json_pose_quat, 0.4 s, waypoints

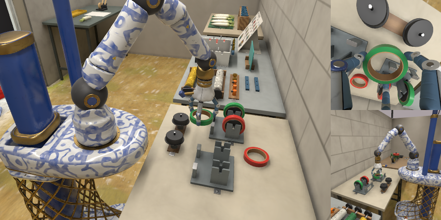R 425 240 915, 1 0 -100, 20 98 0, 91, tips 0 -54 146, 46 27 146, -45 26 146. Base. Camera 395 -647 1505, -12 83 -54, 99 15 1
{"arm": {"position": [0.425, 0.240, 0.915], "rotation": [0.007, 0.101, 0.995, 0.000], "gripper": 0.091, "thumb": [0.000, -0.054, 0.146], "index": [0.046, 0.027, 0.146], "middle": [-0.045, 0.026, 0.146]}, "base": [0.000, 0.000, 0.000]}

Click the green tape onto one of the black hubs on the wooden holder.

{"arm": {"position": [0.343, 0.308, 0.899], "rotation": [0.001, 0.113, 0.994, 0.003], "gripper": 0.076, "thumb": [0.000, -0.014, 0.137], "index": [-0.003, -0.002, 0.125], "middle": [0.003, -0.001, 0.125]}}
